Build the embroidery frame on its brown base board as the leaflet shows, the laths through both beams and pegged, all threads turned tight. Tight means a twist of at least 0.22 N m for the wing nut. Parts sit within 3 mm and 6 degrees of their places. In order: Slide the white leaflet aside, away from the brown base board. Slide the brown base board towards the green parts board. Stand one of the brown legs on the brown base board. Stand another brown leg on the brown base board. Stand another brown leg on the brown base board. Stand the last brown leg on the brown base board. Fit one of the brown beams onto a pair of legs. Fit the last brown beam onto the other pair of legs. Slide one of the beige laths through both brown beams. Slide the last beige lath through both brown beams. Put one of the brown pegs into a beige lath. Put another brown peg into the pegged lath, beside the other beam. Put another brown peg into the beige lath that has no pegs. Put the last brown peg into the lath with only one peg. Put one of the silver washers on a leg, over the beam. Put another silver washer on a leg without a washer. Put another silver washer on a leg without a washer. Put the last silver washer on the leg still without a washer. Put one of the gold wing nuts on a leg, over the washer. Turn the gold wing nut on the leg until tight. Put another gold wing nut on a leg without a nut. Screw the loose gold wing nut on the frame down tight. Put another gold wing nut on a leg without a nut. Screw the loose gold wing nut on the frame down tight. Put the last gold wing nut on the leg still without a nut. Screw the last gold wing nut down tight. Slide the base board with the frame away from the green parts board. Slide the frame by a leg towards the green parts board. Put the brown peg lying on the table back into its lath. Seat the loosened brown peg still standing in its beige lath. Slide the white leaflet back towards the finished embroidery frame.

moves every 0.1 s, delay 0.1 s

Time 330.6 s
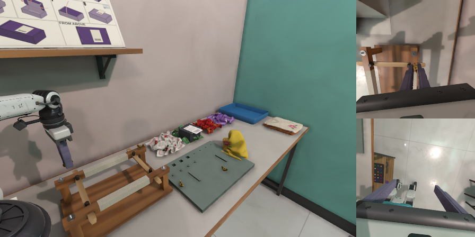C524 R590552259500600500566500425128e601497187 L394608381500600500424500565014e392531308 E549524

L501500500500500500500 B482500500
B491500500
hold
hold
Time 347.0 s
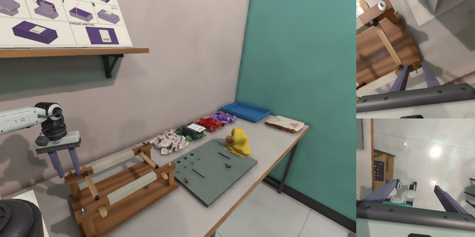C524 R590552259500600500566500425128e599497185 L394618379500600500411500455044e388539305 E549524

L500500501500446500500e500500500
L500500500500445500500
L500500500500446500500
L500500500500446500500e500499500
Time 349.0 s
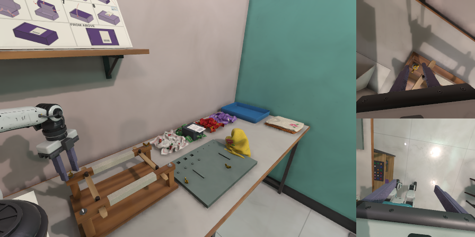C524 R590553259500600500566500425128e599498185 L394619379500600500508500600044e389534306 E549524

L500500500500446500500e501497502
L500500500499446500500
L500500500500447500500e501497501
L500500500500449500500
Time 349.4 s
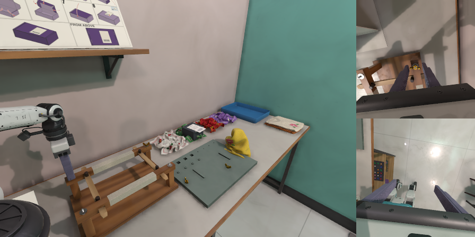C524 R590553259500600500566500425128e599498185 L394619379500600500431500573044e390533306 E549524

L500500500500463499500
L500500500500484500500
hold
L500500500500500500460
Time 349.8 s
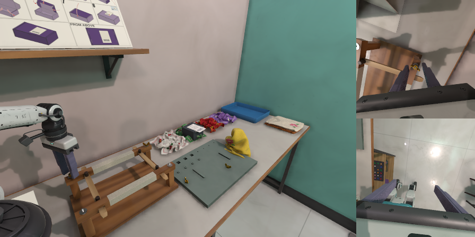C524 R590553259500600500566500425128e599498185 L394619379500600500407500537044e390531307 E549524

L500500499500500500460
L500500499500500500460
L500500500
L500500500500500500471
hold
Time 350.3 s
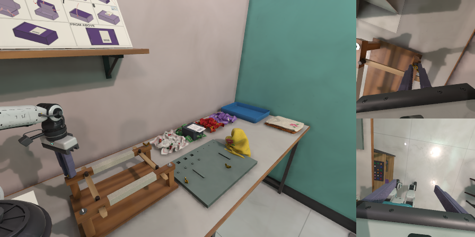C524 R590553259500600500566500425128e599498185 L394619379500600500407500537013e390531306 E549524

hold
L500500501500514500500e499505500
L500500501500534500500
L500500500500547500500
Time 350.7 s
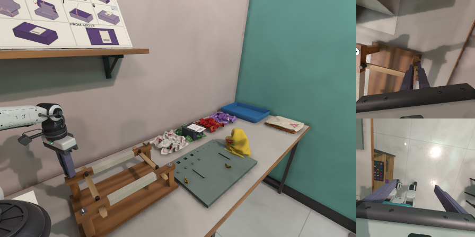C524 R590553259500600500566500425128e599498185 L394619379500600500419500558013e390532306 E549524

L500500500500553500500e498506498
L500500500500554500500
L500500500500554500500
L500500500501555500500
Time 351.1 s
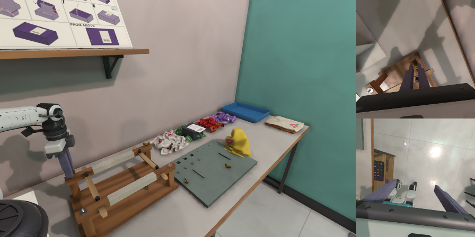C524 R590553259500600500566500425128e599498185 L394619379500600500477500597013e389534306 E549524

L500500500501555500500e498504497
L500500501501554500500
L500500501501554500500
L500500501501555500500e499504500
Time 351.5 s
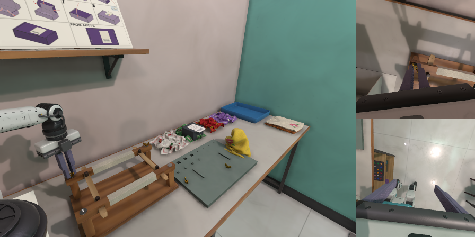C524 R590553259500600500566500425128e599498185 L394619379500600500557500583013e389535306 E549524

L500500501501555500500
L500501501501554500500
L500501501501554500500e499503499
L500501501501555500500
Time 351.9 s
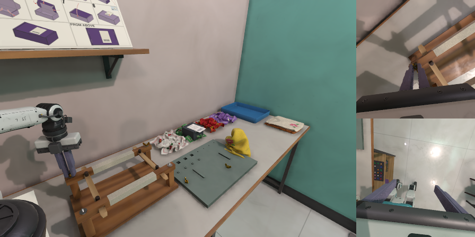C524 R590553259500600500566500425128e599498185 L394619379500600500600500503013e389536306 E549524

L500501501501555500500e498506497
L500501501501554500500
L500501501500554500500
L500501501500555500500
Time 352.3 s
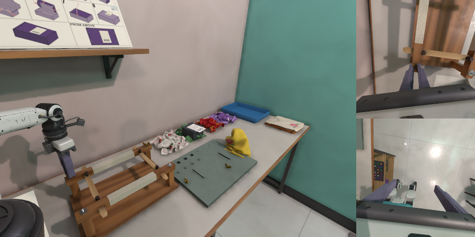C524 R590552259500600500566500425128e599498185 L394619379500600500569500428013e389538306 E549524

L500501500501555500500e498504497
L500501500501554500500
L500501501500554500500
L500501501500555500500e500503500
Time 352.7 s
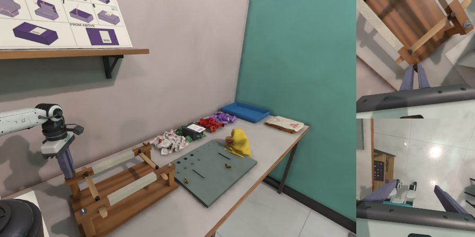C524 R590553259500600500566500425128e599498185 L394619379500600500493500400013e388539305 E549524

L500501501501555500500
L500501500501554500500
L500501500500554500500e499504498
L500501501500553500500
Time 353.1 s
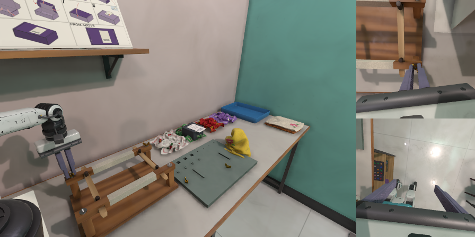C524 R590552259500600500566500425128e599498185 L394619379500600500428500431013e388539305 E549524

L500501501500552500500
L500501500501538500500
L500501500501516500500
hold
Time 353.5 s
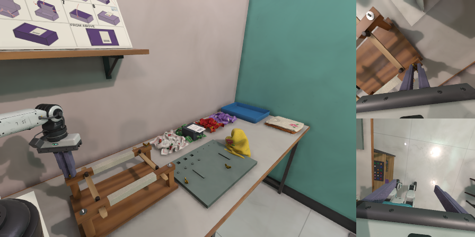C524 R590553259500600500566500425128e599498185 L394619379500600500401500487013e388540305 E549524

hold
L500501501500500500531
hold
hold
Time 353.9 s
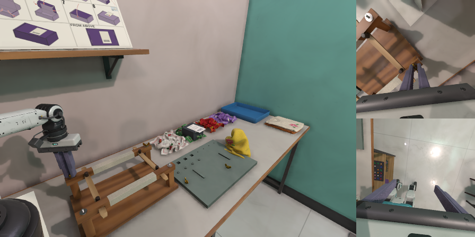C524 R590553259500600500566500425128e599498185 L394619379500600500401500488013e388540305 E549524

hold
hold
hold
L500499499500495500500
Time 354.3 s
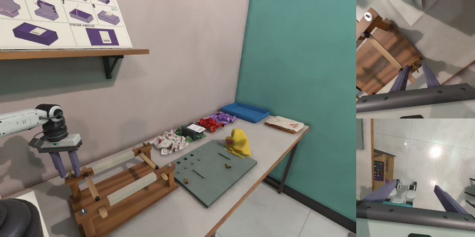C524 R590553259500600500566500425128e599498185 L394620379500600500401500488044e388540305 E549524

L500500500500476500500e500502500
L500500500500458500500
L500500500500449500500
L500500500500446500500e500499501
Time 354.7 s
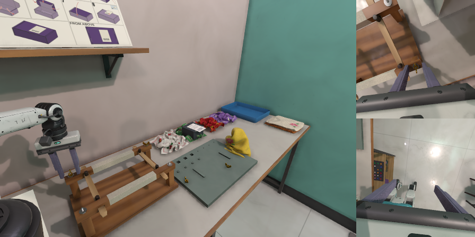C524 R590552259500600500566500425128e599497185 L394618379500600500421500438044e388539305 E549524

L500500500500446500500
L500500500500446500500
L500500500500446500500e500499500
L500500500500446499500
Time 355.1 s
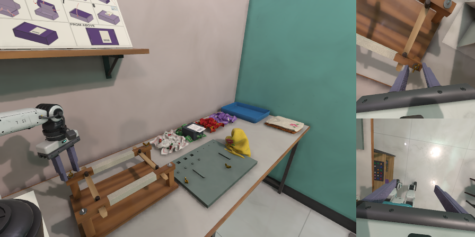C524 R590553259500600500566500425128e599498185 L394619379500600500483500402044e388539305 E549524

L500500500500445499500
L500500500500445500500e500499500
L500500500500446500500
L500500500500446500500
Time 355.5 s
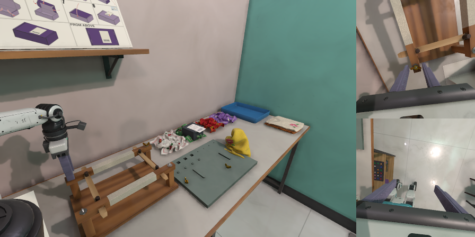C524 R590553259500600500566500425128e599498185 L394619379501600500569500428044e388538305 E549524

L500500500500446500500e500499500
L500500500500446500500
L500500500500445500500
L500500500500445500500
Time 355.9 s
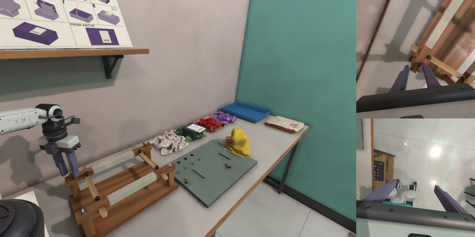C524 R590553259500600500566500425128e599498185 L394619379500600500600500503044e389537305 E549524

L500500500500446500500e500499500
L500500500500446500500
L500500500500446500500
L500500500500446500500e501497502
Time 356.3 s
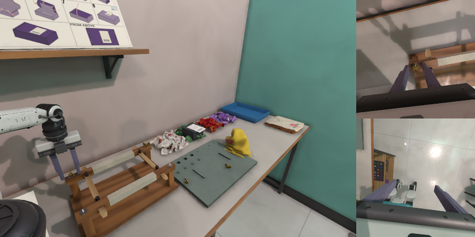C524 R590553259500600500566500425128e599498185 L394619379500600500572500569044e389536305 E549524

L500500500500446500500
L500500500500445500500e500500500
L500500500500445500500
L500500500500446499500
